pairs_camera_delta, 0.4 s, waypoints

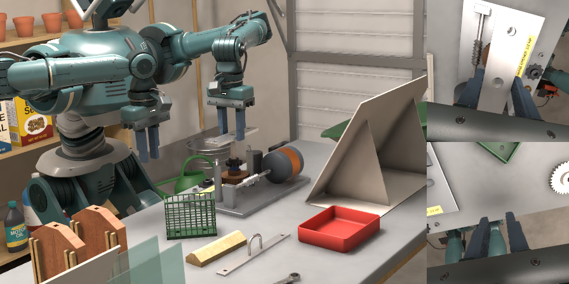R -146 30 1612, 7 96 27, -63 25 -74, 24. L 46 -19 1733, 6 96 28, -78 -13 61, 40. Base. Camera 625, -6 -96 -27

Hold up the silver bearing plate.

R: position x=+5 y=-2 z=+3 grip=+28 | L: position x=+7 y=-16 z=+10 rotation rx=+0.0 ry=-0.1 rz=+0.0 grip=-10 | base forward=+0 left=+0 turn_left=+0.0
